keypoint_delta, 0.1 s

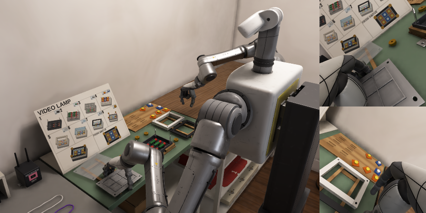R 160 707 1447, 0 100 0, -78 0 63, 22, tips 14 24 134, 17 77 136, 7 47 80, -11 43 72. L -158 817 935, -2 100 1, 77 2 -64, 104, tips 8 13 131, 25 -116 133, 7 -115 134, -12 -115 131. Base. Camera 830, 0 45 89, 100 -1 0

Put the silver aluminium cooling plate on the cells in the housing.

R500500500504500497497500503t500500500i500500500m500500500r501500500 L500495500495499505505500496t499481504i500511503m500505501r500504501 B500500500
